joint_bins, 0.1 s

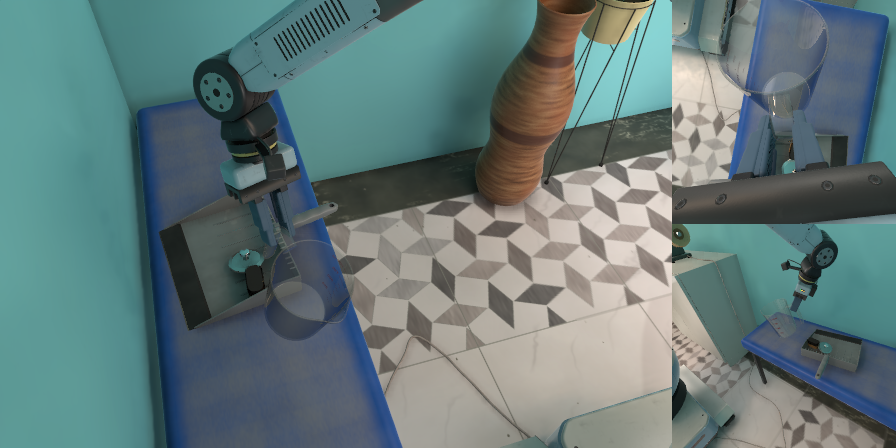R joints -46 67 12 65 6 67 28, 579 642 697, -42 -7 -91, -35 93 8, 22. Camera 74 695 1342, 60 -17 -78, -27 -96 0

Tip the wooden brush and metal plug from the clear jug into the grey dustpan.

128 136 130 120 131 142 131 2
